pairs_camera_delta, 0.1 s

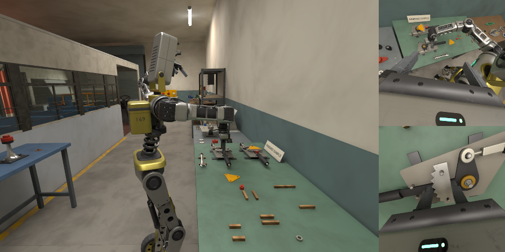R 234 163 1271, 3 98 22, 2 -22 98, 44. L -58 -370 1288, 57 77 -29, -52 7 -85, 110. Base. Camera 495, -2 -98 -22

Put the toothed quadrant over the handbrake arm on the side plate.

R: position x=-1 y=+1 z=+1 rotation rx=-0.4 ry=+0.0 rz=+0.2 grip=+10 | L: position x=+0 y=+0 z=+0 | base forward=+0 left=+0 turn_left=+0.0
